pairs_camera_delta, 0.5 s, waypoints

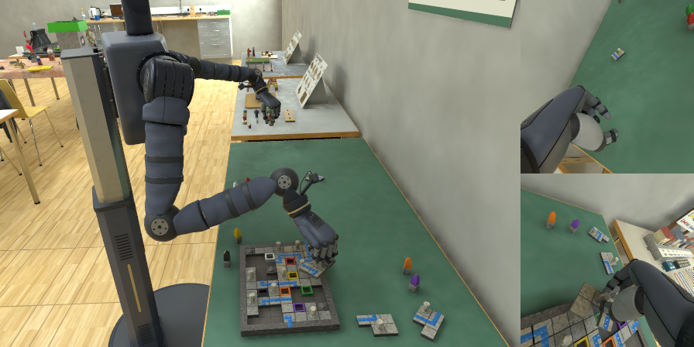R 156 217 955, 5 89 45, 74 27 -62, 1, tips 15 36 124, 16 60 125, 7 45 63, -10 43 56, -22 42 50. L 43 -238 1750, 3 89 45, -70 -30 65, 8, tips 15 -30 124, 15 -64 126, 6 -43 74, -10 -40 66, -21 -39 60. Base. Camera 732, -3 -89 -46

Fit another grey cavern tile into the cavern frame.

R: position x=-31 y=+31 z=-33 rotation rx=+1.0 ry=+34.6 rz=+18.3 grip=-1 thumb thumb_x=+2 thumb_y=+16 thumb_z=-6 index index_x=+3 index_y=-14 index_z=-5 middle middle_x=+0 middle_y=+0 middle_z=+0 ring ring_x=+0 ring_y=+0 ring_z=+0 little little_x=+0 little_y=+0 little_z=+0 | L: position x=+0 y=+1 z=+0 rotation rx=+0.3 ry=+0.5 rz=+0.6 thumb thumb_x=+0 thumb_y=+0 thumb_z=+0 index index_x=+0 index_y=+0 index_z=+0 middle middle_x=+0 middle_y=+0 middle_z=+0 ring ring_x=+0 ring_y=+0 ring_z=+0 little little_x=+0 little_y=+0 little_z=+0 | base forward=+0 left=+0 turn_left=+0.0
